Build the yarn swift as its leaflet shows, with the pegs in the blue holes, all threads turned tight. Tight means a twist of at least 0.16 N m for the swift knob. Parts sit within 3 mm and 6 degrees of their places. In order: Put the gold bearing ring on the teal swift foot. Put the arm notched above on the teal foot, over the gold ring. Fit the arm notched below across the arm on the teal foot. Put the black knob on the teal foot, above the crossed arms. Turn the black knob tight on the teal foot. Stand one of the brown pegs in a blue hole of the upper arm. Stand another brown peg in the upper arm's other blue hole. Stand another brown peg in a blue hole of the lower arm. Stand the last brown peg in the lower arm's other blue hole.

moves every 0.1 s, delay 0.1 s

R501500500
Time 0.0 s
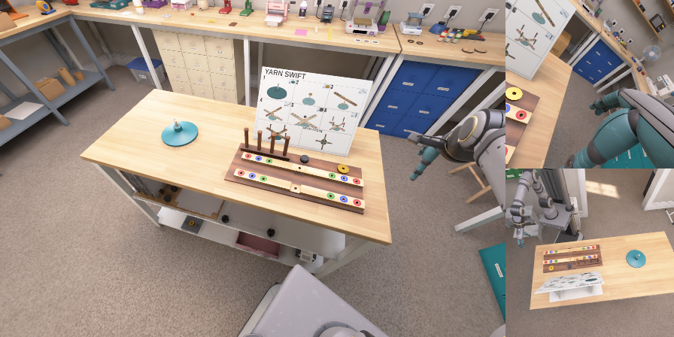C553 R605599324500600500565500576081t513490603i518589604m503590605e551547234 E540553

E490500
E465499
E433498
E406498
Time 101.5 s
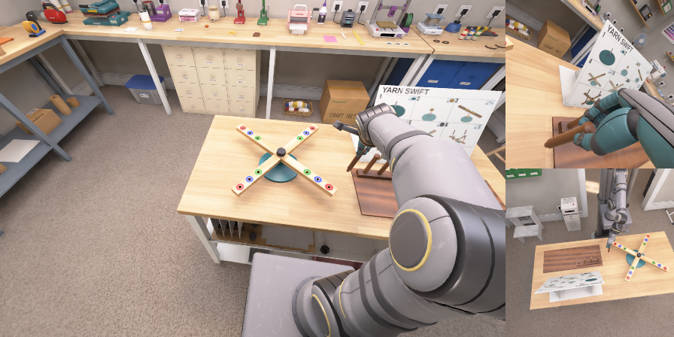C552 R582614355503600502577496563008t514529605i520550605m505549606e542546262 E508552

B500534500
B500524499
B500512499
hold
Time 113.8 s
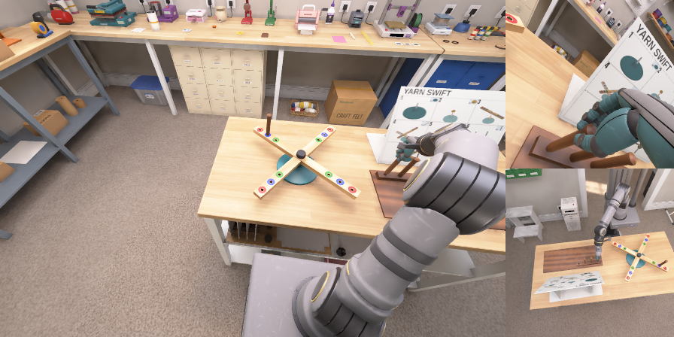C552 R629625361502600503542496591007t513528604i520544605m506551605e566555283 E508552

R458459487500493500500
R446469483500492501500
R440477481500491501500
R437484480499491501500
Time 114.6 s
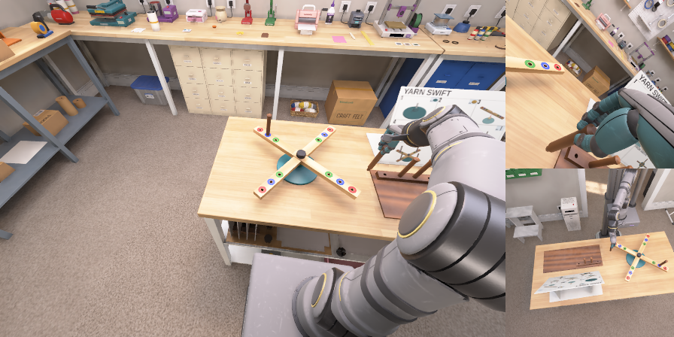C552 R599610353501600504526496597007t513528604i520544605m506551605e550547263 E508552

R450498484500493501500
R462499488499495501500
R474499492499496500500
R485500496
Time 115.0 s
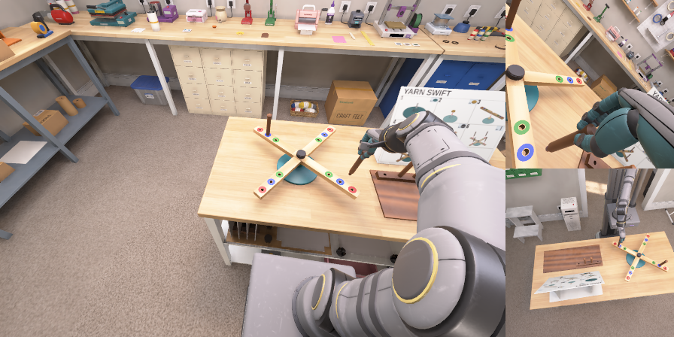C552 R582609347501600504518496598007t513528604i520544605m506551605e544546252 E508552

Ri500498499m499492497
hold
hold
hold
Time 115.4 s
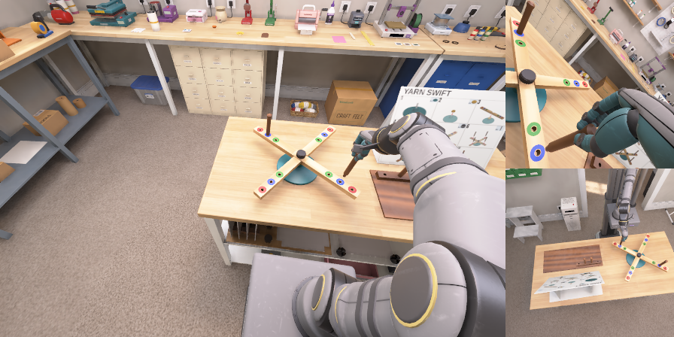C552 R578609346501600503516496599006t513528604i520544604m505550605e542546250 E508552

R498506498
R496512496
R496516496501500499500
R498515498
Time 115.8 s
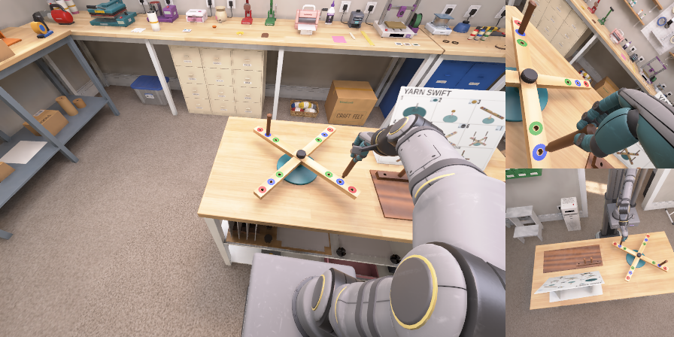C552 R577610345501600503516497599006t514528604i520544604m505550605e542547249 E508552

R500513500
R500512500
R501511501
R500511500
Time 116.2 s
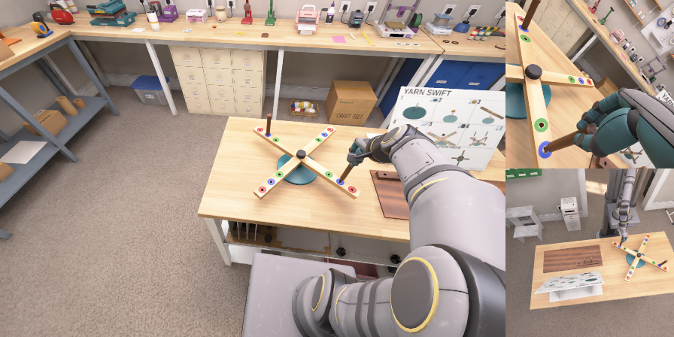C552 R577615345502600504516496599006t514528604i520544604m505550605e542547249 E508552

R501511501
R500510500
R501507501
hold
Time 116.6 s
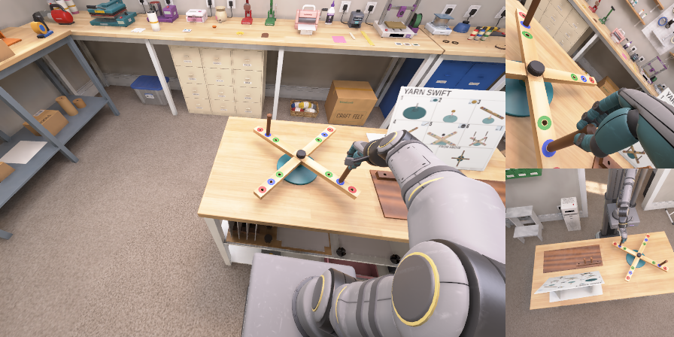C552 R577618345502600504516496599006t514528604i520544604m505550605e543546250 E508552

R501502500
hold
hold
Rt499510497i499499500
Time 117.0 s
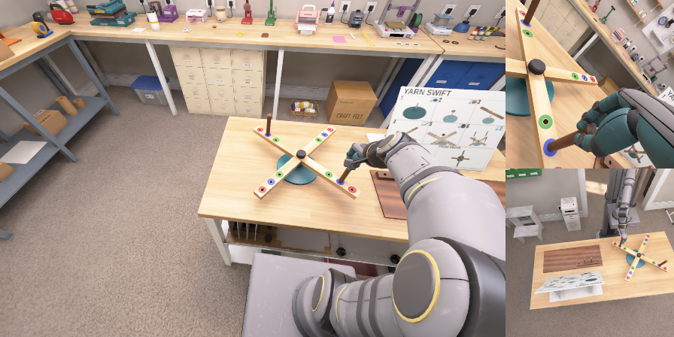C552 R577619345502600504516495599006t514528604i520544604m505550605e543546250 E508552

R500500501t499508498m500494497
Rt500503499i500499500m500498499
Rt500499500i501500500m500501500
Rt500499500i500501500m500501500
Rt500498500i500502500m500502500
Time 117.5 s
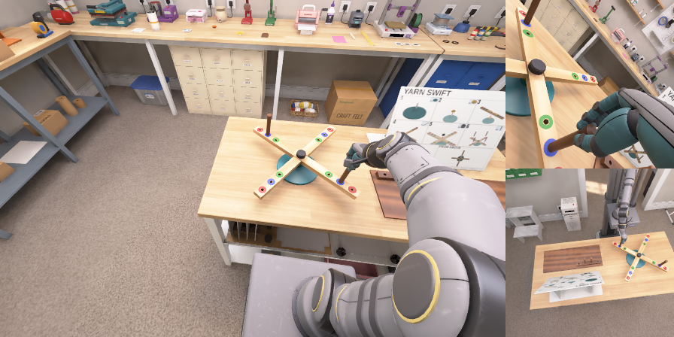C552 R577619345502600504516496599008t513528604i520545605m505551606e543546250 E508552

Rt500498500i500503500m500502500
Rt500494500i500508500m500506500
Rt500490500i500515500m500509499
Rt500492500
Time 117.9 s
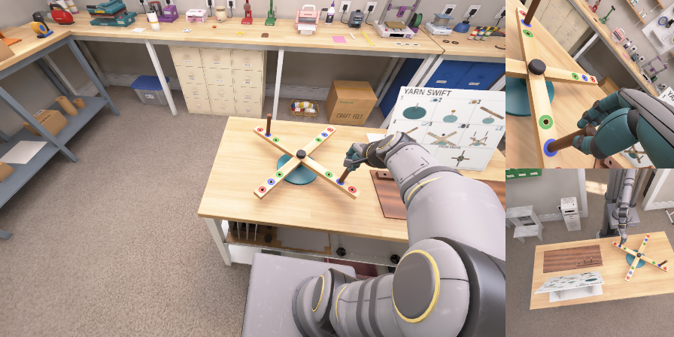C552 R577619345502600504516496599014t513525604i520548605m505554606e543546250 E508552

Rm500505500
Ri500504500
hold
R501498500
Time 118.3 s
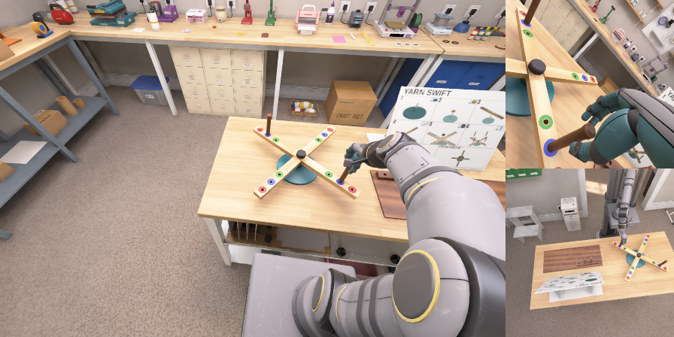C552 R577619345502600504516496599032t513517604i520561605m505562605e543546250 E508552

R501489500
R503478501500501500500
R513468503500504500500
R527463505500507500500t500502500i500498500m500498500
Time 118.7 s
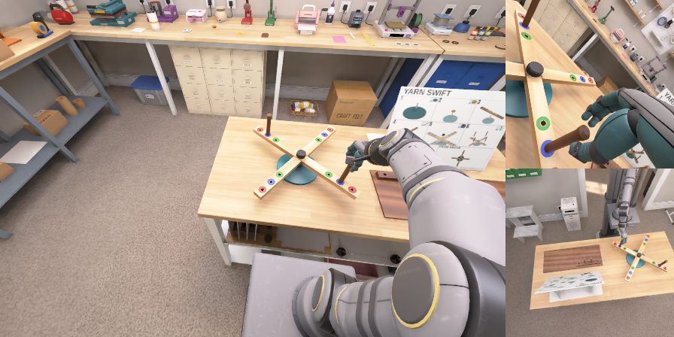C552 R577616345502600504516496599033t513517604i520562605m505562605e543546250 E508552

R545470508500510500500t500504499i499499500m500498499
R559481510500512500500t500501500i500499500m500498500
R568492512499514501500t500503500
R573497513500514500500t500506499i500498500m500497499
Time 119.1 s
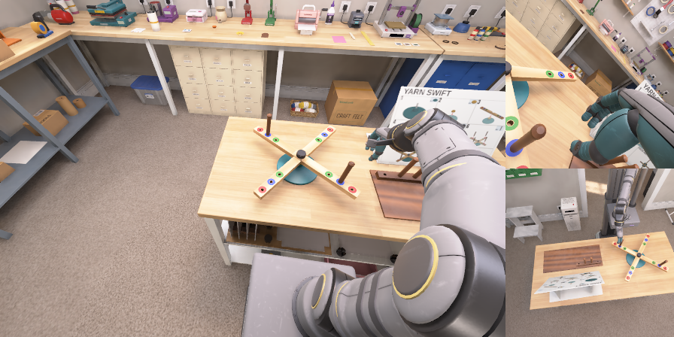C552 R591607347502600504527496596029t513519604i520561605m505560605e544546253 E508552

R574500513500515500500t500499500i500499500m500499500
R575502512500515500500m500501500
R575504512500515500500
R574505512500515500500m500501500
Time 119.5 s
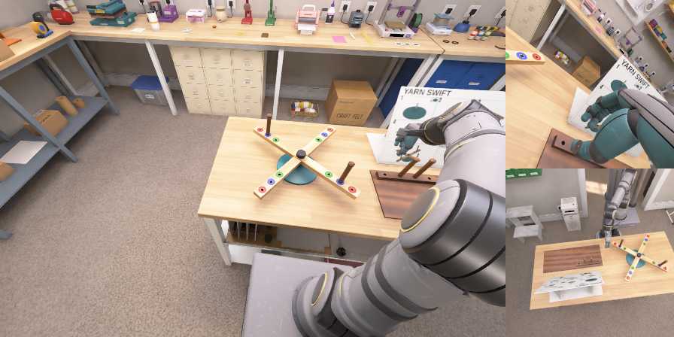C552 R613607351501600503542497591028t513520604i520560605m505560605e553548265 E508552

R574508512500515499500
R573510513500515499500
R572516513500515499500
R569521512501514500500
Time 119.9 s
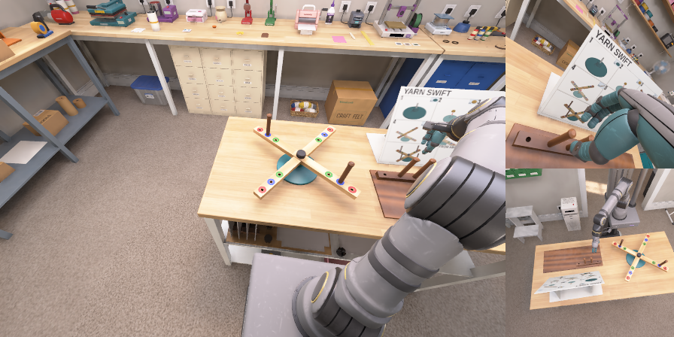C552 R636607353502600502557497582029t513518604i520560605m505560605e562551277 E508552

R559528510501513500500
R546531508501512500500
R530529505500509499500
R517524503500506499500
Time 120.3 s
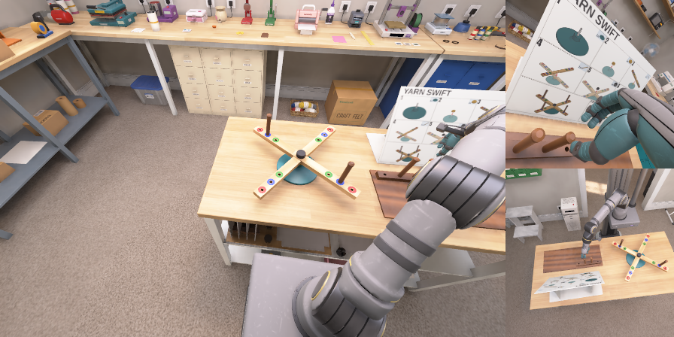C552 R654615356501600502568497573029t513518604i520560605m505560605e574562287 E508552

hold
R502508501
R500503501500501500500
hold
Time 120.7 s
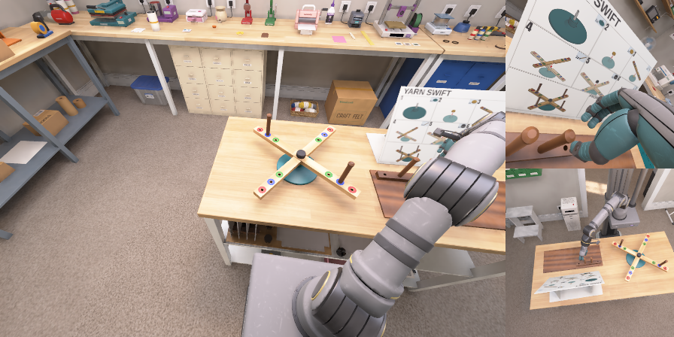C552 R657620357502600502571497571029t513518604i520560605m505560605e576565289 E508552

hold
hold
R500507501
R500514502
R500523502
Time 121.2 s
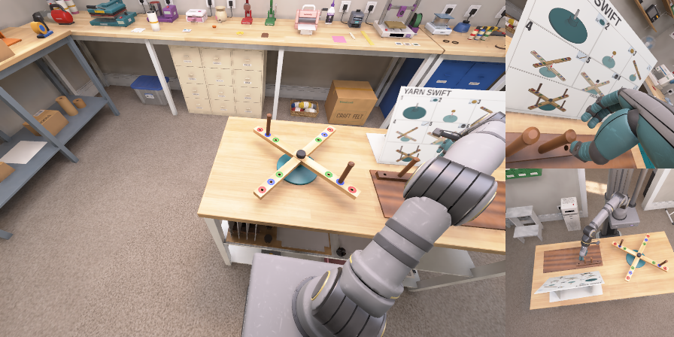C552 R657620357502600502571497570029t513518604i520560605m505560605e576566290 E508552

R500526501t500502500i500499500m500498500
R500523501t500504500i500496500m500496500
R500518500m500496500
Rt500503500i500496500m500496500
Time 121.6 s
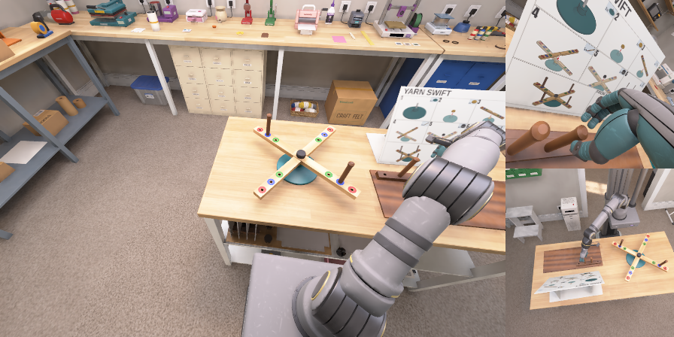C552 R657628357502600502571497570026t513520604i520558605m505559605e577567290 E508552

R500505500t500503500i500496500m500495500
hold
Rt500503500i500496500m500495500
Ri500496500m500495500
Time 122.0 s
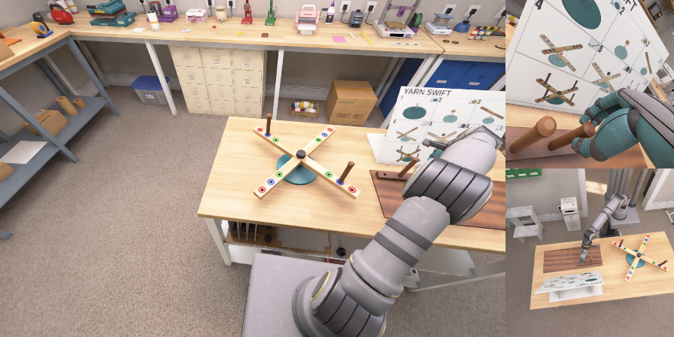C552 R657630357502600502571497570018t513523604i520554605m505553605e578567291 E508552

Rt500503500i500496500m500495500
Rt499503500i500496500m500495500
Rt499499500i500496500m500495500
Rt499500500i499500500m500499500
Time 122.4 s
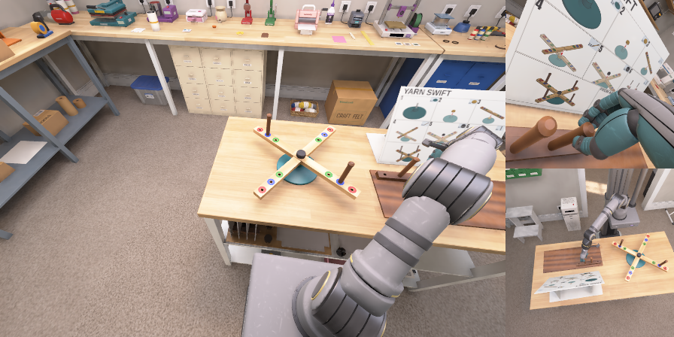C552 R657630357502600502571497570011t513525604i520550605m505548605e578567291 E508552

Rt501506499i499499500m500498499
Rt501512497i499498499m500498498
Rt501513496i499496498m499496497
R500498500t501510497i499495498m499495497
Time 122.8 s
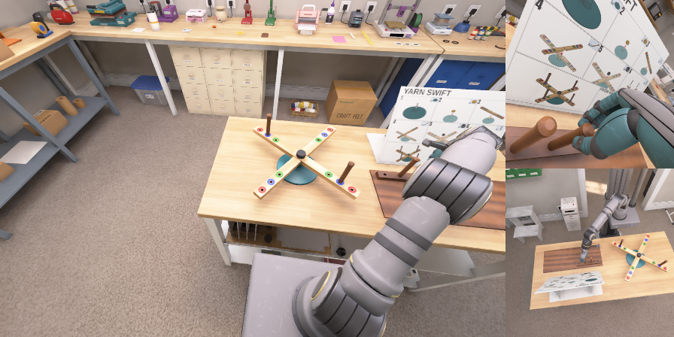C552 R657630357502600502571497570010t513526604i520549605m506548606e578567291 E508552

R500489500t501511497i499493498m499493497
R499478501t501510497
R494463504500498500500m500494498
R486452508500495499500
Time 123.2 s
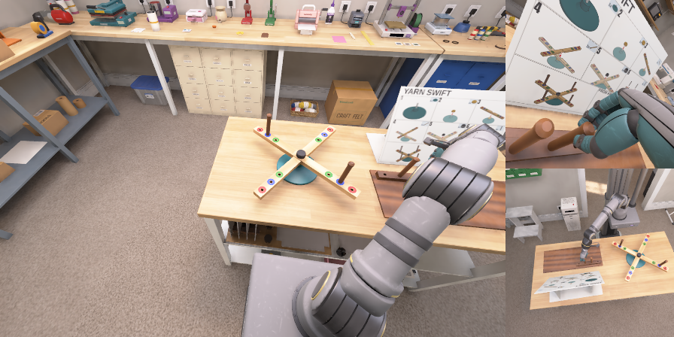C552 R657628357502600502571497570008t513527604i520549605m505547605e577567290 E508552

R472452516500492499500
R459458523500490500500
R448469530500490500500
R443478533500489500500
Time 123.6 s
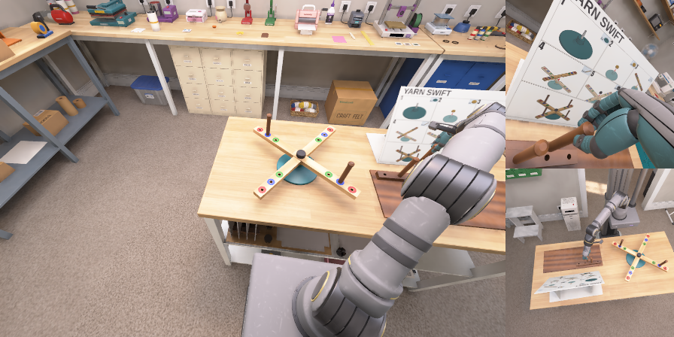C552 R650614361503600502566496575008t513527604i520549605m505546605e573563289 E508552

R439485535500489500500
R438489535500489500500
R438492536500489501500
R438495536500489501500
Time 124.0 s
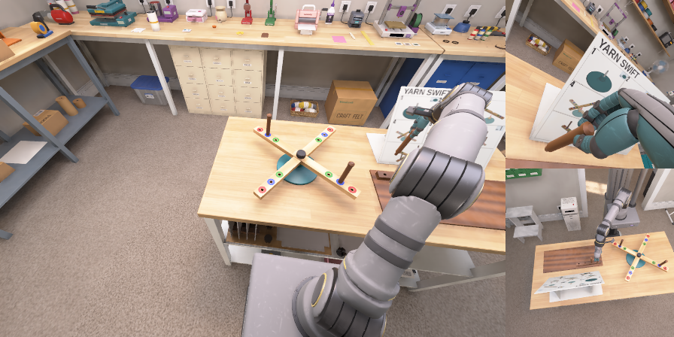C552 R632608372502600503557496582008t513527604i520549605m505546605e566559290 E508552

R437497536500488501500
R437498536500488500500
R437499536500489500500
R438500536500489500500
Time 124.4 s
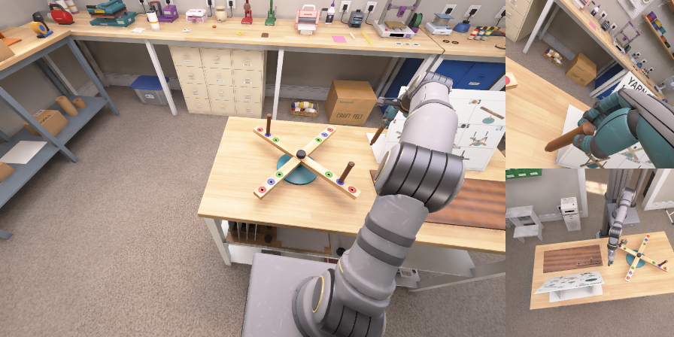C552 R613607384502600503546497589008t513527604i520549605m505546605e560559292 E508552

R438500537501489500500
R439499536501489501500
R444499533500490501500
R451499528500491500500
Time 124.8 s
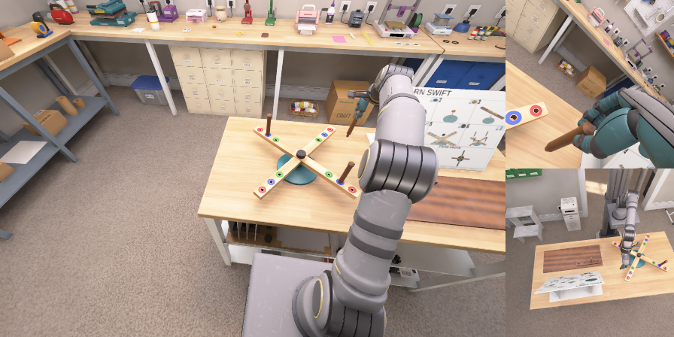C552 R593609396501600503534496594008t513527604i520549605m505546605e556563297 E508552

R463500521500493500500
R474500514
R486500508
R494500504
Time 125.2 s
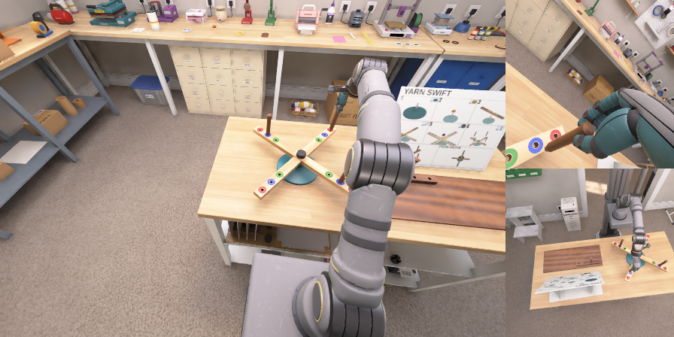C552 R579609404501600503526497597008t513527604i520549605m505546605e553566301 E508552

hold
hold
hold
hold
hold
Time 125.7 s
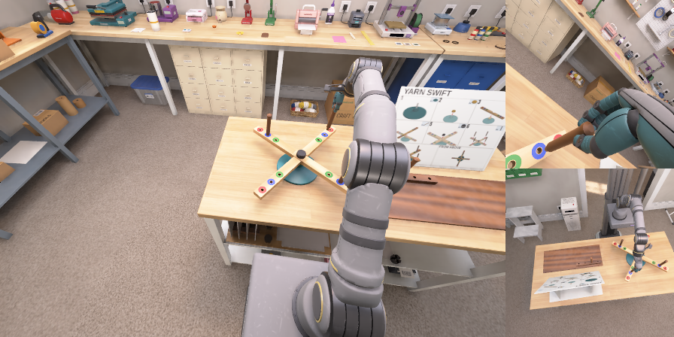C552 R578609405501600503525497597008t513527604i520549605m505546605e553567302 E508552

hold
R501499499
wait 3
R499507500500499499500
R497513500501499498500
R496516500t500511497i499493497m500496498
R496515500
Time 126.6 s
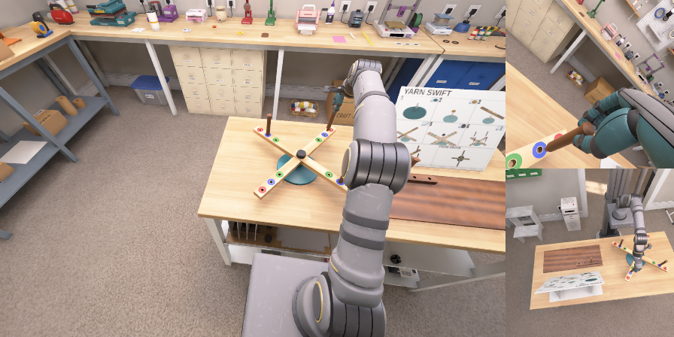C552 R578611405502600504525496597008t513527604i520549605m505546605e553567301 E508552

R498513500
R499511500
R500511500
R500511500
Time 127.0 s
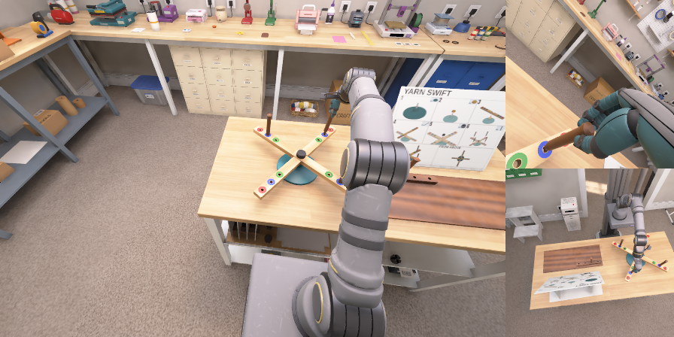C552 R577615405503600504525495597008t512527604i520548605m505547605e552566301 E508552

R500511499
R501510499
R501507500
hold
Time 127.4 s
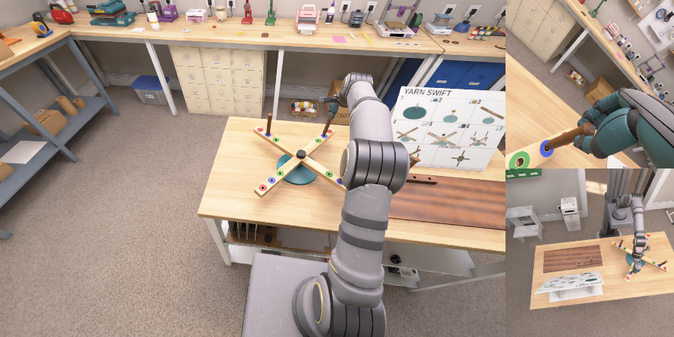C552 R576618405503600505524495597008t512527604i520548605m505547605e552566301 E508552

hold
hold
hold
R500495500t503511497i498492497m500497499
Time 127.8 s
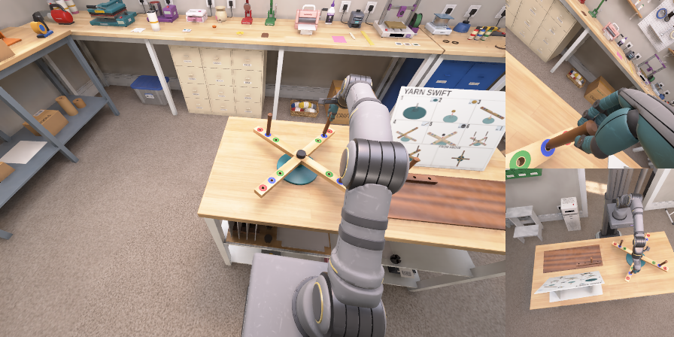C552 R577619405503600504524495597007t512527604i521548605m505546605e552566301 E508552

R500488500
R500479500
R501473499
R501474499
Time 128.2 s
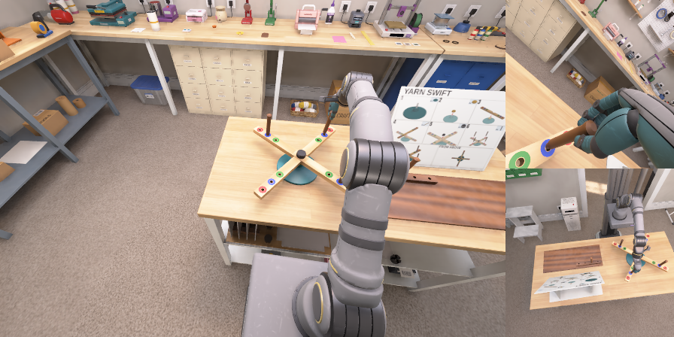C552 R576616405502600504524495597007t512527604i521548605m505546605e552566301 E508552

R501479500t503507498i498494498m500499500
hold
hold
hold
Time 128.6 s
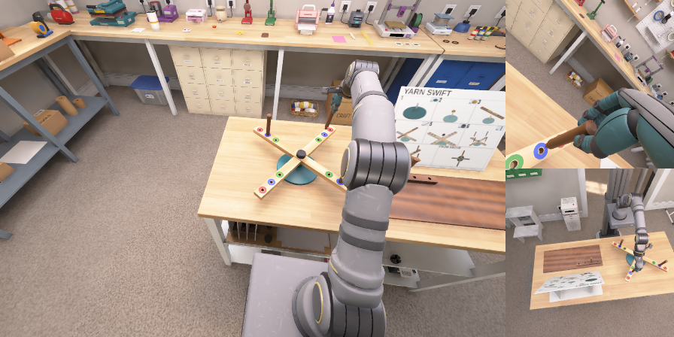C552 R576610405502600504525495597008t513527604i520549605m505546605e552566301 E508552

hold
hold
R500507500499500498500
R500514501498500497500
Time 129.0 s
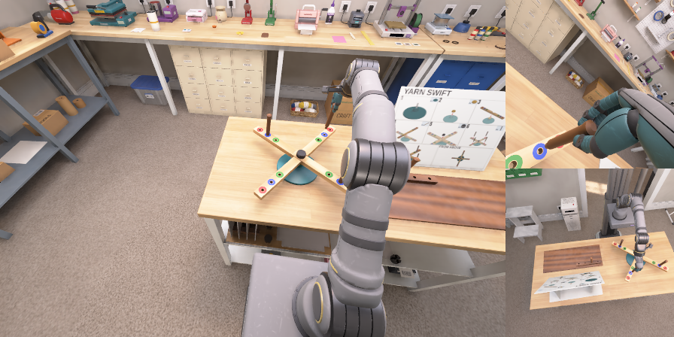C552 R577609405503600504525495597008t513527604i520549605m505546605e552566301 E508552

R499518501497500497500
R499517501
R499514500
R500512500499500499500
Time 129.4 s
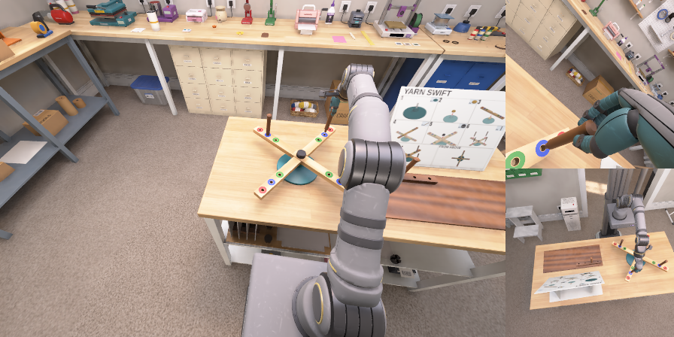C552 R576614405505600502524497597008t513527604i520549605m505546605e551567302 E508552

R501511500e495502502
R501512500
R501512500
R500511499
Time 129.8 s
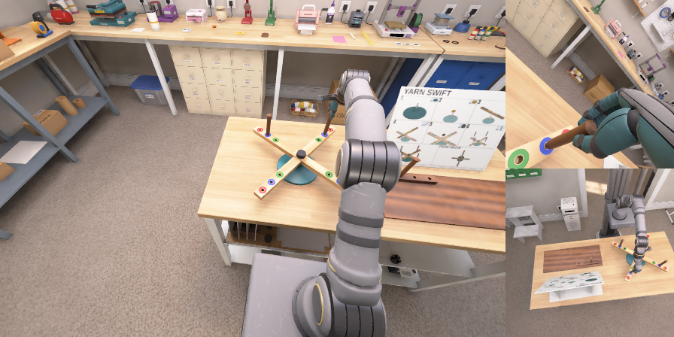C552 R576618405506600501524497597008t513527604i520549605m505546605e550568303 E508552

R500508500
hold
hold
hold
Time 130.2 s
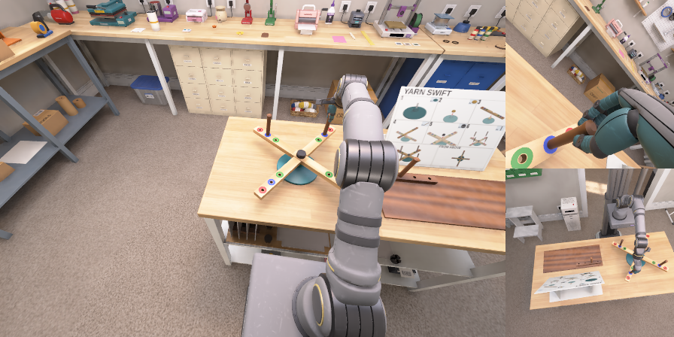C552 R576620405506600501524497597008t513527604i520549605m505546605e550568303 E508552

hold
Rt501506499i499495499
Rt500502500i500498500m500499500
Rt500499500i500501500m500501500
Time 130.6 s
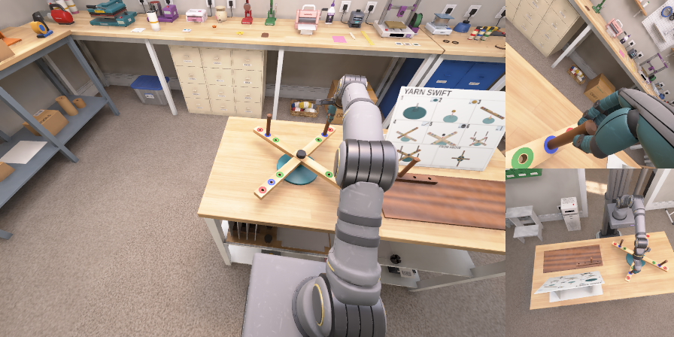C552 R576621405506600501524498597008t513527604i520549606m505546605e550568303 E508552

Rt500499500m500502500
Rt500498500i500502500m500503500
Rt500498500i500502500m500503500
Rt500494500i500506500m500507500
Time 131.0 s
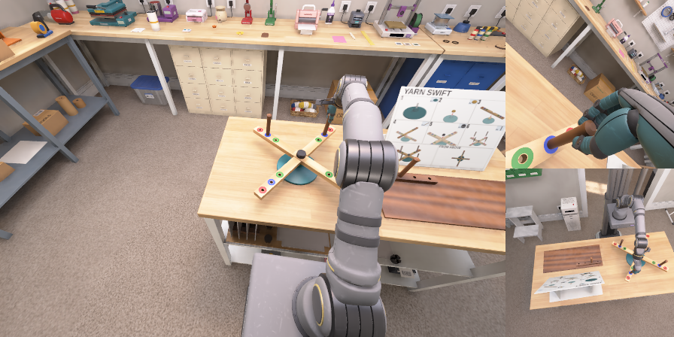C552 R576621405506600501524498597013t513524605i520551606m505548605e550568303 E508552

Rt500490500i500511500m500514500
Rt500493500
hold
hold
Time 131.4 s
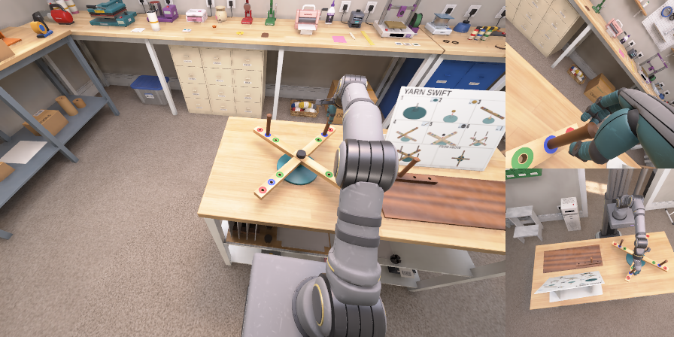C552 R576621405506600501524498597032t513517605i520561606m505560605e550568303 E508552

hold
R501498500
R501489499
R503478498500501500500
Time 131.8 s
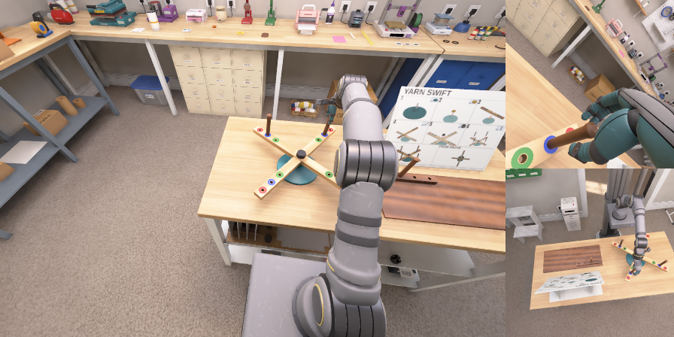C552 R576620405506600501524498597034t513516605i520562606m505562605e550568303 E508552

R511467493500503500500
R522463486501505501500t500502500i500498500
R537469476501507501500t500506499i499496499m500498499
R549480467501509501500t500502500i500498500m500498500
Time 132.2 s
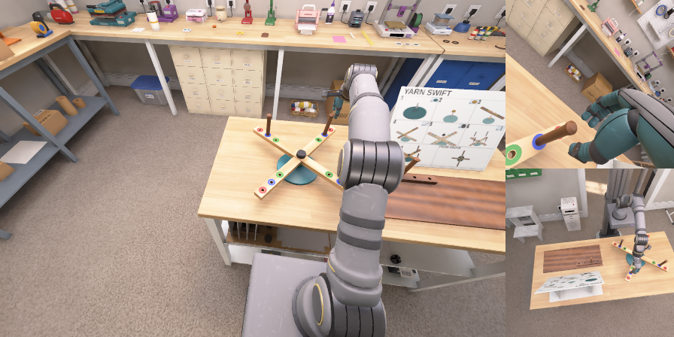C552 R580611402506600501528497596033t513517605i520562606m505562605e550566301 E508552

R557490462501510501500i500499500
R560496460501510501500
R561499459500510501500
R562500459500510501500
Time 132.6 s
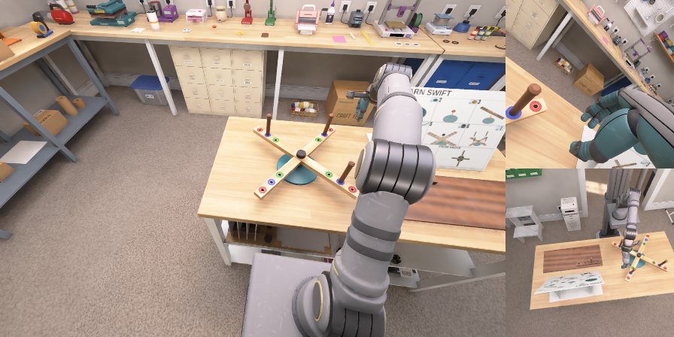C552 R597608391505600502537496593029t513518605i520560606m505560605e554561295 E508552

R562501459500511501500
R562503458501511501500
R562506458501511501500
R561508459501511501500
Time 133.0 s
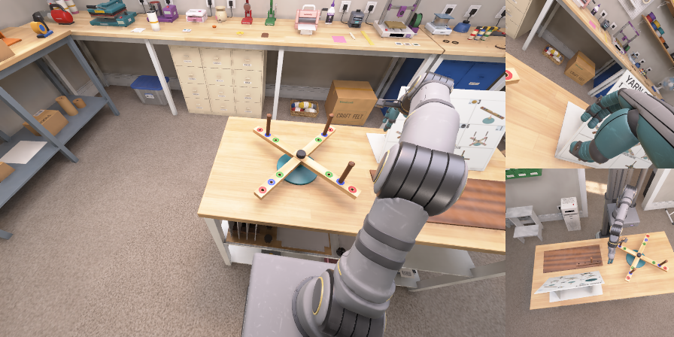C552 R616608379504600502548496588029t513518605i520560606m505560605e559558290 E508552

R560514460500510501500
R558518461500510501500
R550525467501509501500
R540528473501509501500
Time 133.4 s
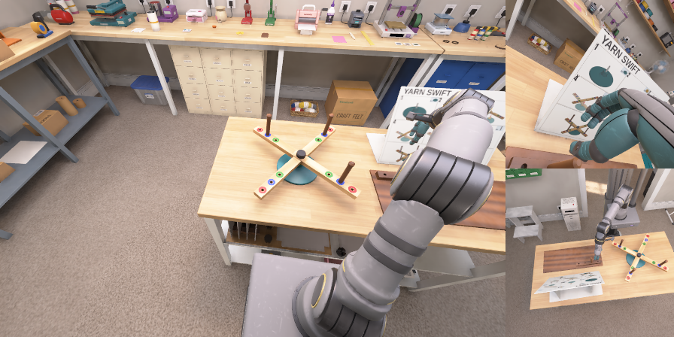C552 R635610365503600502559497581029t513518605i520560606m505560605e564557287 E508552

R526528482
R515523490500505500500
hold
R502508499
